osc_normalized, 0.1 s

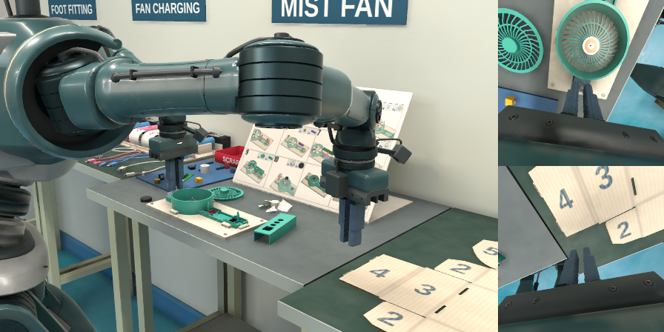R 439 -339 98, 0 0 -100, 3 -100 0, 10. L 350 206 50, 0 0 -100, -97 -26 0, 10. Base. Camera -109 -980 452, 47 84 -27, 87 -49 0

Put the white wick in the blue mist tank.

[0.000, 0.000, 0.000, 0.000, 0.000, 0.000, 0.81, 0.000, 0.000, 0.000, 0.000, 0.000, 0.000, 0.61, 0.000, 0.000, 0.000]
